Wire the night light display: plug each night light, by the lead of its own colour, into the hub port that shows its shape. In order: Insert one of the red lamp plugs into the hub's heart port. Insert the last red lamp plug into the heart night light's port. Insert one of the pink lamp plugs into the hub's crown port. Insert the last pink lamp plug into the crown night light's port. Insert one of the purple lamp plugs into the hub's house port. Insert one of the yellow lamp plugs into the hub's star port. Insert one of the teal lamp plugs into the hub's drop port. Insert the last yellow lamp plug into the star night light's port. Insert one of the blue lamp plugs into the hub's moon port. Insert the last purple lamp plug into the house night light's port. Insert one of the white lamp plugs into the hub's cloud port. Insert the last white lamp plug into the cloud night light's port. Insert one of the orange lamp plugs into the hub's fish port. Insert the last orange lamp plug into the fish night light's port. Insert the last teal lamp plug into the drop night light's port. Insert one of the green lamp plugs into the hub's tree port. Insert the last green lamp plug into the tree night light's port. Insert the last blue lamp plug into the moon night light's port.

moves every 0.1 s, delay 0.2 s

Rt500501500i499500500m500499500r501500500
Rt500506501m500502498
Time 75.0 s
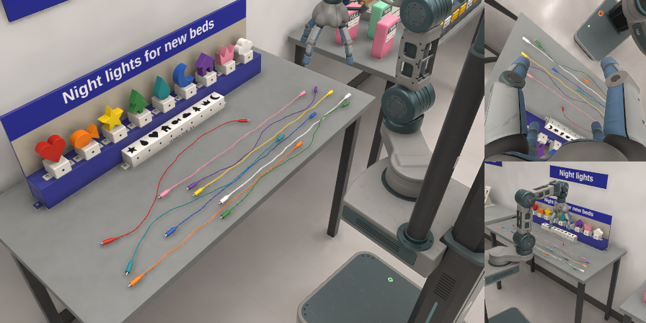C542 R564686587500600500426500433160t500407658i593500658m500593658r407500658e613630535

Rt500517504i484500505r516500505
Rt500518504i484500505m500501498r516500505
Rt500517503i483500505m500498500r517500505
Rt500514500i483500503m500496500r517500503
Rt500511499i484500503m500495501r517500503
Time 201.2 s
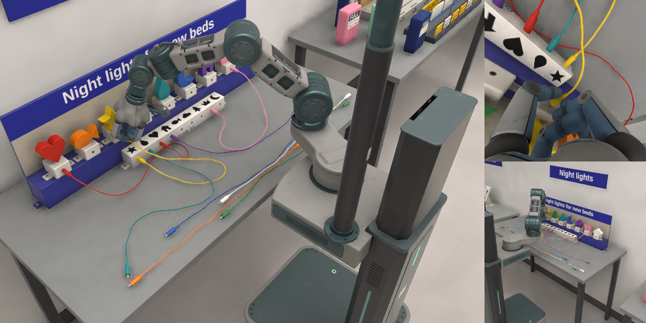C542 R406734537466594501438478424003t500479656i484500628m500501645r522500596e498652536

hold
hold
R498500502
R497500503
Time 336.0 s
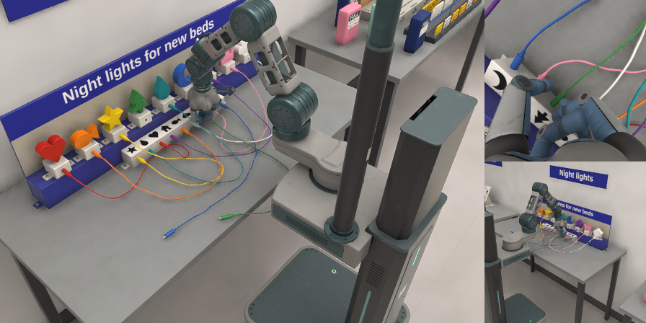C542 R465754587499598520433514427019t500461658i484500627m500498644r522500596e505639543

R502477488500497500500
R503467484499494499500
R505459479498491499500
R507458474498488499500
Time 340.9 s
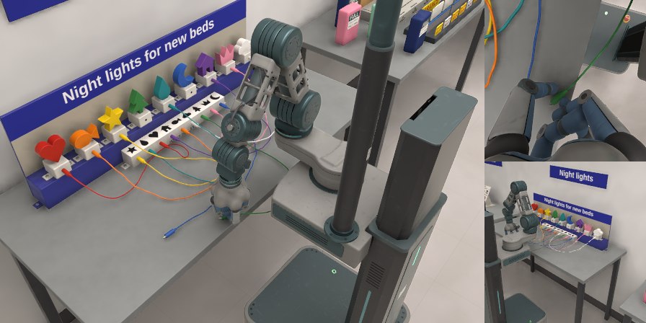C542 R488758477498600509530509405009t500471659i484500628m500499646r522500596e518635505

Rm500503504
Rm500503504
Rt500502499m500504504
Rt500503499m500504504
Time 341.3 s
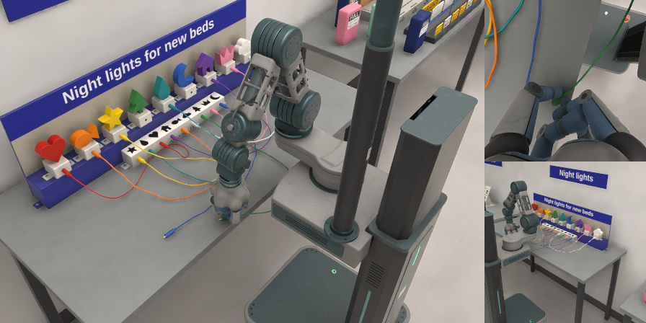C542 R488758477498600509530509405003t500479658i485500629m500501651r522500597e518635505

Rt500501499m500505504
Rm500506505
Rt500498501m500507505
Rt500499501m500508505
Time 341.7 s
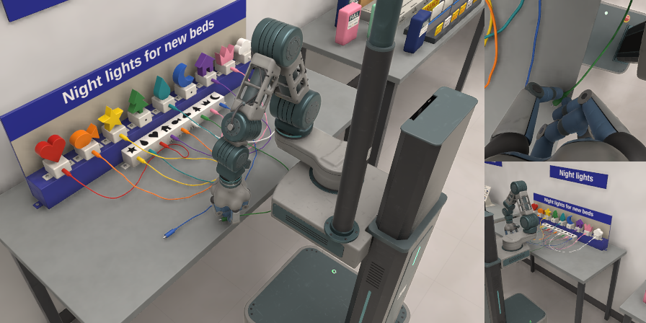C542 R488758477498600508530509405004t500481657i485500629m500504653r522500597e518635505

R499502501m500509505
R497502501500501500500m500506503
R492501501500502500500m500502501
R487502502500504500500m500500499
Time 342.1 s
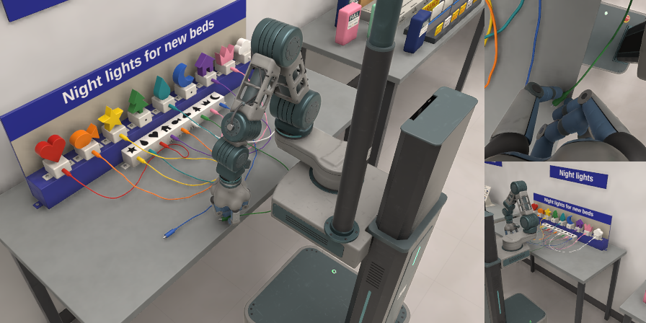C542 R488758477498600509530509405011t500480658i485500629m500509657r522500597e518635505

R484502502500505500500m500498498
R485501502500504501500m500497498
R488500501500503501500m500496498
R492500501500503500500t500501499
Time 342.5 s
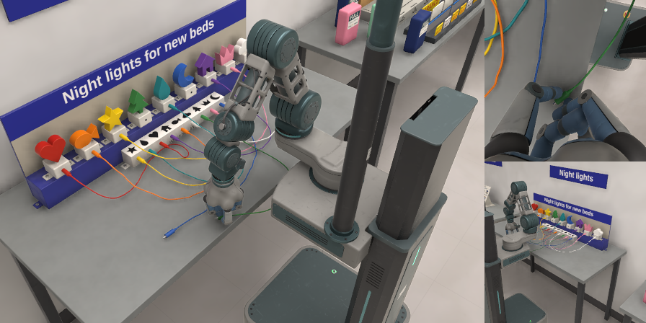C542 R483758478498600508525509403010t500480658i485500629m500508656r522500597e515636504

R495500501m500496499
Rt500502498
Rm500498500
Rt500503499m500499501
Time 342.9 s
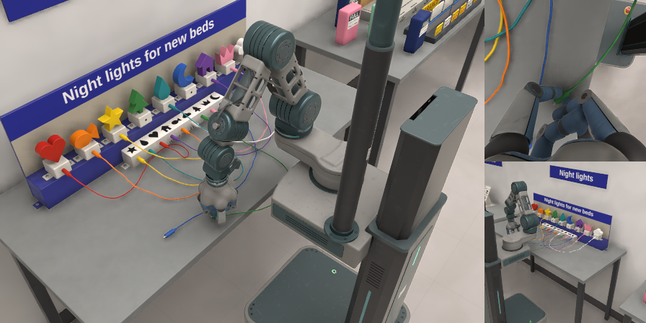C542 R480758479499600508522509403008t500479658i485500629m500506656r522500597e513637504

Rm500500501
Rt500489499m500492494
Rt500491497m500489493
Rt500491497
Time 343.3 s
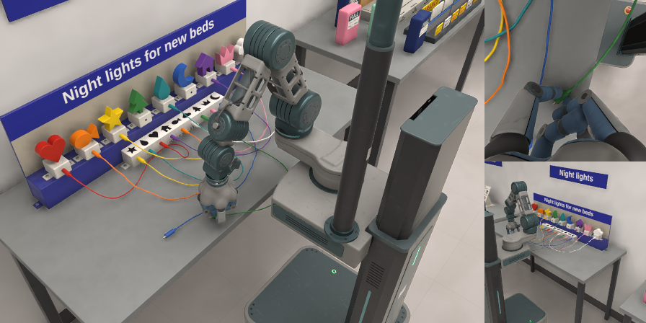C542 R480758479498600508522509403008t500480657i485500629m500506657r522500597e513637504

Rt500487499
Rt500483502m500495497
Rt500488503m500495497
Rt500498502
